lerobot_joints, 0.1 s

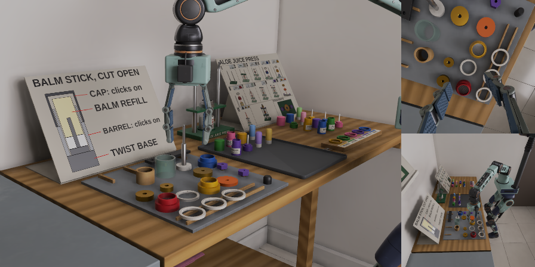R joints -54 61 -4 51 4 68 106, 439 529 165, 0 0 -100, -82 -57 0, 70. Torso joints 384. Base. Camera -266 1267 441, 65 -72 -26, -74 -67 1
{"j1.pos": -54.1, "j2.pos": 60.9, "j3.pos": -4.3, "j4.pos": 51.3, "j5.pos": 4.3, "j6.pos": 68.0, "j7.pos": 105.6, "grip.pos": 51, "t1.pos": 384.2, "forward.pos": 0.0, "left.pos": 0.0, "turn_left.pos": 0.0}

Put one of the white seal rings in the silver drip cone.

{"j1.pos": -54.1, "j2.pos": 63.8, "j3.pos": -4.3, "j4.pos": 51.9, "j5.pos": 4.5, "j6.pos": 64.3, "j7.pos": 105.5, "grip.pos": 51, "t1.pos": 384.2, "forward.pos": 0.0, "left.pos": 0.0, "turn_left.pos": 0.0}
